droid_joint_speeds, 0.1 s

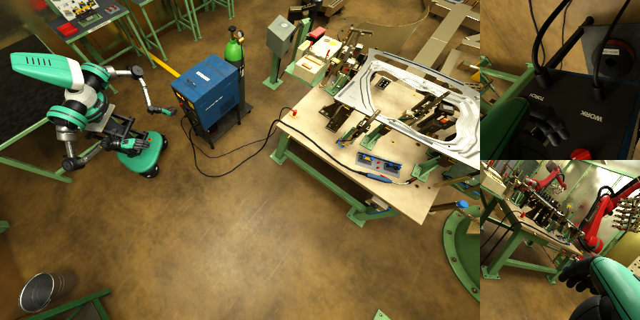R joints 2 51 9 135 36 -50 23, 523 -259 899, 48 10 -87, 85 18 50, 86, tips 15 -4 124, 21 97 125, 4 97 125, -12 98 121, -28 98 106. L joints 63 49 -97 106 -3 -82 0, 497 292 660, 41 88 -23, -62 46 64, 22, tips 15 -29 124, 24 -66 125, 7 -66 125, -10 -40 66, -22 -39 60. Torso joints 173. Base. Camera 1338 -775 1976, -9 40 -91, 99 12 -4

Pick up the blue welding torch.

[0.00, 0.00, 0.00, 0.00, 0.00, 0.00, 0.00, 0.10, 0.000, 0.000, 0.000, 0.000, 0.000, 0.000, 0.000, 0.000, 0.000, 0.000, 0.000, 0.000, 0.000, 0.000, 0.000, -0.02, 0.01, 0.05, 0.00, 0.05, 0.01, 0.07, 0.77, 0.000, 0.000, 0.000, 0.000, 0.000, 0.000, 0.000, 0.000, 0.000, 0.000, 0.000, 0.000, 0.000, 0.000, 0.000, 0.000, 0.000, 0.000, 0.00]
